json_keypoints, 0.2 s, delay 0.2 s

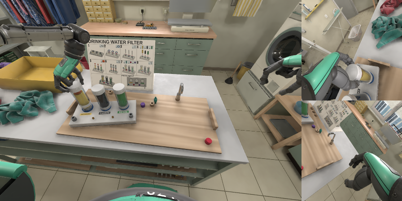R 459 -376 1131, 2 1 -100, 86 50 2, 44, tips 15 17 124, 24 76 125, 7 76 126, -10 40 66, -21 39 60. L 458 412 1055, 0 0 -100, 79 -62 0, 50, tips 14 -12 124, 24 -77 125, 7 -78 125, -10 -43 56, -22 -41 51. Base. Head 7 45. Camera 99 10 1393, 67 9 -74, 12 -99 -1
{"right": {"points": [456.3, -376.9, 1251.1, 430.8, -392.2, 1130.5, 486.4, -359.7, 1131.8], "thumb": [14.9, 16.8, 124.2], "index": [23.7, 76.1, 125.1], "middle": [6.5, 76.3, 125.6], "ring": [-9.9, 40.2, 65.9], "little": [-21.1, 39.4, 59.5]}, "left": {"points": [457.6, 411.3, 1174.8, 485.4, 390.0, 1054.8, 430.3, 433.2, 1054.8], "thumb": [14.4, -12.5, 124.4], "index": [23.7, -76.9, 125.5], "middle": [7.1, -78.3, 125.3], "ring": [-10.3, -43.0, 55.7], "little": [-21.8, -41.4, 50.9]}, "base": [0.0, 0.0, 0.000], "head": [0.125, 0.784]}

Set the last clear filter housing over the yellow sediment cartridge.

{"right": {"points": [456.2, -377.4, 1250.8, 430.7, -392.8, 1130.2, 486.5, -360.1, 1131.5], "thumb": [15.2, 16.3, 123.8], "middle": [6.5, 76.2, 125.6], "ring": [-10.0, 40.3, 65.9], "little": [-21.6, 38.6, 59.6]}, "left": {"points": [456.7, 410.7, 1157.2, 479.6, 394.5, 1037.3, 435.3, 427.5, 1037.1], "thumb": [16.0, -35.6, 120.3], "index": [22.8, -64.6, 123.6], "middle": [6.4, -66.9, 123.1], "ring": [-10.5, -43.3, 55.5], "little": [-21.4, -41.3, 50.9]}, "base": [0.0, 0.1, 0.000]}
